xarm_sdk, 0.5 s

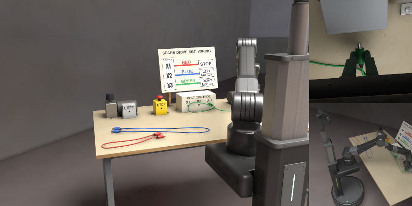R 673 -423 50, 15 0 -99, -1 -100 0, 15. Base. Camera -822 598 509, 94 -24 -26, -25 -97 -3
arm.set_servo_cartesian([672.7, -423.4, 50.1, -179.9, -8.8, -0.8])
arm.set_gripper_position(119)
base.move(0.0, 0.0, 0.0)

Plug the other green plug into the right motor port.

arm.set_servo_cartesian([677.5, -422.4, 49.6, -179.9, -8.8, -0.8])
arm.set_gripper_position(3)
